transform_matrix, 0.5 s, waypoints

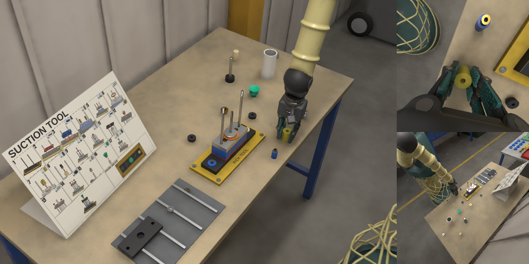R 567 -156 30, 0 0 -100, 99 -17 0, 27. Base. Camera 501 951 1058, 24 -68 -69, -94 -34 1
matrix: 0.171 0.985 0.000 0.567 0.985 -0.171 -0.004 -0.156 -0.004 0.001 -1.000 0.030; gripper: 0.027
base: 0.000 0.000 0.000

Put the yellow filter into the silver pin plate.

matrix: 0.175 0.985 0.004 0.571 0.985 -0.175 -0.006 -0.153 -0.005 0.005 -1.000 0.122; gripper: 0.000
base: 0.000 0.000 -0.001
